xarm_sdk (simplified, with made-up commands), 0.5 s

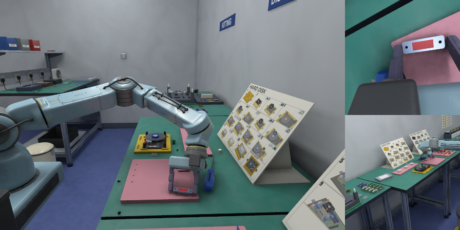R -9 -572 847, -60 14 -79, 23 97 0, 61. Base. Camera -508 -496 1219, 96 -3 -29, -3 -100 0
arm.set_servo_cartesian([-9.1, -572.0, 846.9, -179.9, -38.2, 166.8])
arm.set_gripper_position(718)
base.move(0.0, 0.0, 0.0)

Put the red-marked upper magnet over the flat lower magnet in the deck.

arm.set_servo_cartesian([-4.2, -573.7, 863.4, -180.0, -38.1, 166.8])
